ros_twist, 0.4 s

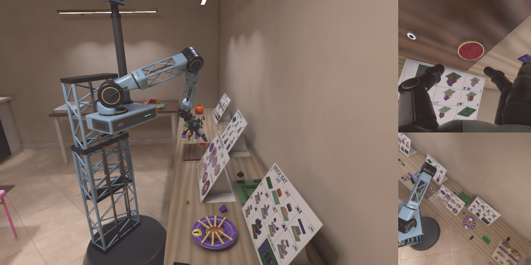R 225 681 102, 27 44 -86, -84 53 1, 91, tips 0 -59 176, 30 124 158, 0 56 178, -30 125 157. Base. Camera 1153 -839 792, -50 80 -34, 85 53 -2

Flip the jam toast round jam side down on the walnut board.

twist: {linear: {x: -0.017, y: 0.022, z: -0.049}, angular: {x: -0.03, y: -0.02, z: 0.10}}
gripper: {position: 0.091}
thumb: {thumb_x: 0.000, thumb_y: 0.000, thumb_z: 0.000}
index: {index_x: 0.000, index_y: 0.000, index_z: 0.000}
middle: {middle_x: 0.000, middle_y: 0.000, middle_z: 0.000}
ring: {ring_x: 0.000, ring_y: 0.000, ring_z: 0.000}
cmd_vel: {linear: {x: 0.000, y: 0.000}, angular: {z: 0.000}}
